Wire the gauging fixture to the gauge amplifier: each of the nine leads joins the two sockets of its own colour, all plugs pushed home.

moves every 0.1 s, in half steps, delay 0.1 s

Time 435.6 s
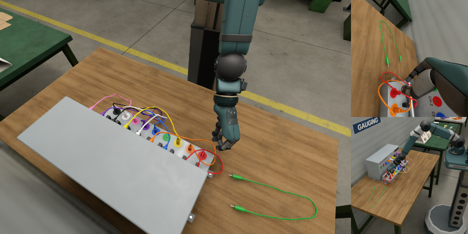C556 R537626310473596492529500404005t516532623i516561624m506544573e542501391

R494538500502510493500i499506502
R492538501500510494500
R492536501500510494500
R492530501501508496500
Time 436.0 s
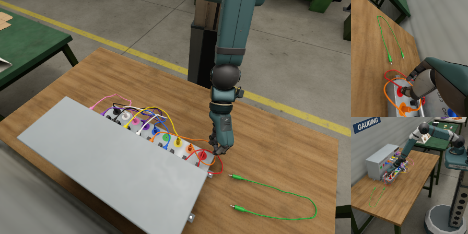C556 R536633310477597494523500403010t515529624i515565625m506544575e541508389

R493522498501506496500
R496514499
hold
hold
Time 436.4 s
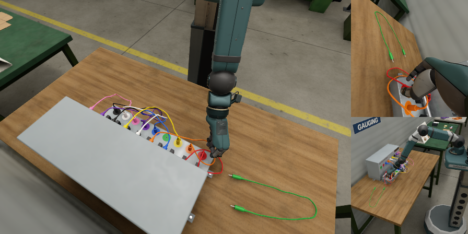C556 R535638310480598496518500402012t515527624i515565626m506544575e540512387

hold
R500506500500500500500
R497512499t500504500i500495500
R497510499
R498504501t500504501i500494500
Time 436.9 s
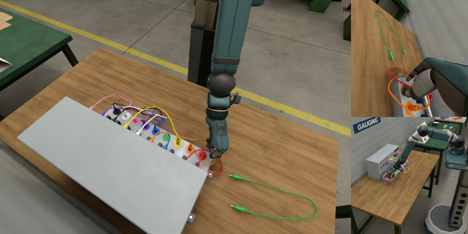C556 R534640309479598496518500402009t515529624i515563626m506544575e540513387

Rt500504501i500494500
Rt500504500i501494500
Rt500506500i501494500
Rt500506499i501494499
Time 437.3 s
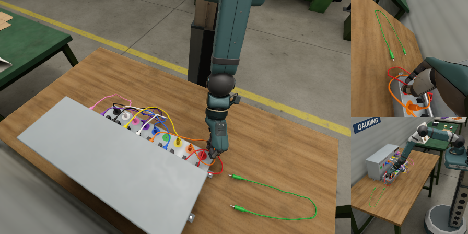C556 R534640310479598496518500402001t515534625i516556626m506544575e540514387

Rt500505500i501494499
R500498500t500505500i501494499
R500492500t500505500
R501484502t500508499i501494498
